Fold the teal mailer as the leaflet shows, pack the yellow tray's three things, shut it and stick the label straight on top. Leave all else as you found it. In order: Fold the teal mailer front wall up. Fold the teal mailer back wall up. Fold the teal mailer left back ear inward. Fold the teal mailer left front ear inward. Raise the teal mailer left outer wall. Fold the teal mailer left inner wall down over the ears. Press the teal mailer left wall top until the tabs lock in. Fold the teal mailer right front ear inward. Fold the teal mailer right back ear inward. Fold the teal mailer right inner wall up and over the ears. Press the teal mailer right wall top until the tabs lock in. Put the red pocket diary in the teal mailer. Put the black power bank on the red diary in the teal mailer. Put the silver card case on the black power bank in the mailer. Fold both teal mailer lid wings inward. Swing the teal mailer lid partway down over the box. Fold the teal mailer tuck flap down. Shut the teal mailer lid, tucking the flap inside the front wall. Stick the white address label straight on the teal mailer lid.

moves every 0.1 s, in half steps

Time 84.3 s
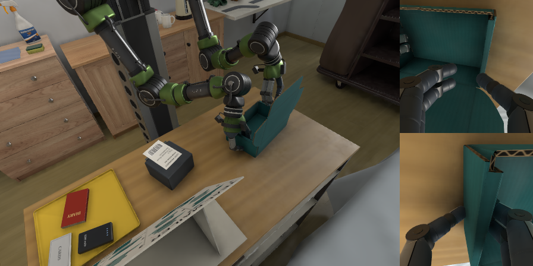C547 R528649368530595494562485577003t500493643i512513644m488512647e445615417 L560627403502592461573525563027t500523646i512478647m488478647e506615476

L458486418453498557500
L458490416459494563500
L456492416467494566500
L454494416475494564500
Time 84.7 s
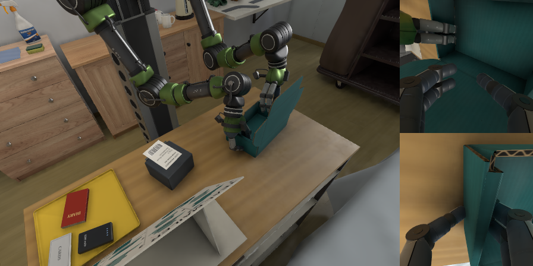C547 R528649368530595494562485577003t500493643i512513644m488512647e445615417 L552625388475576440557562554027t500523646i512478647m488478647e512612474

L448498418479498557500
Rt500522488i500477486m500480491 L444502421481498543500
L438508425482498529500
L434512427484498519500
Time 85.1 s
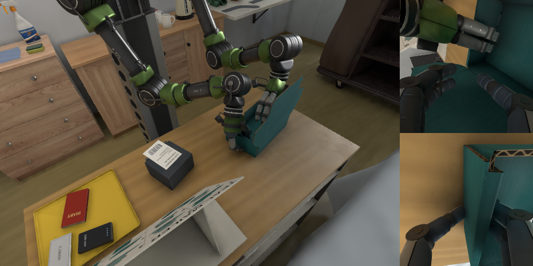C547 R528649368529595494562485577003t500493643i512513644m488512647e445615417 L543624375457559432537580547027t500523646i512478647m488478647e514609470

L431514428487500515500
L433516431489500511500
L444520441491500509500
Rt500521489i500476486 L461526461
